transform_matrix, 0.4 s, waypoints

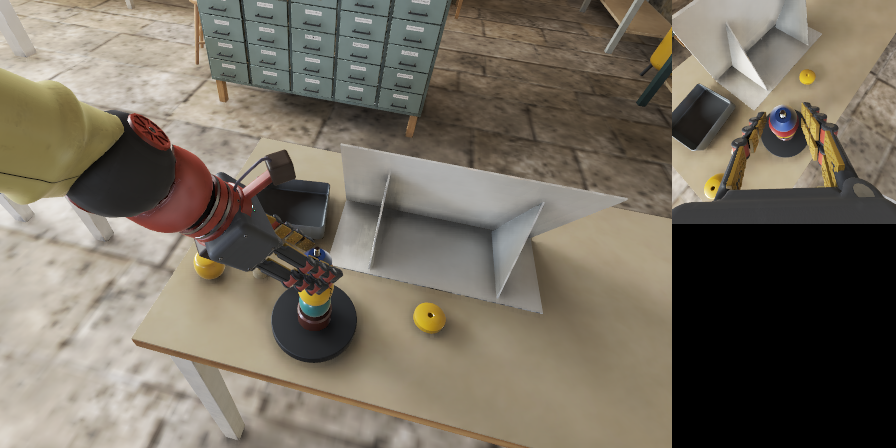R 556 -451 191, 28 -54 -79, -89 -46 0, 57. Camera 255 -461 604, 67 -4 -74, 1 -100 6
matrix: 0.361 -0.890 0.280 0.556 -0.704 -0.456 -0.545 -0.451 0.612 0.000 -0.791 0.191; gripper: 0.057

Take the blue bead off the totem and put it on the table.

matrix: 0.361 -0.890 0.280 0.556 -0.704 -0.456 -0.544 -0.451 0.612 0.000 -0.791 0.191; gripper: 0.032
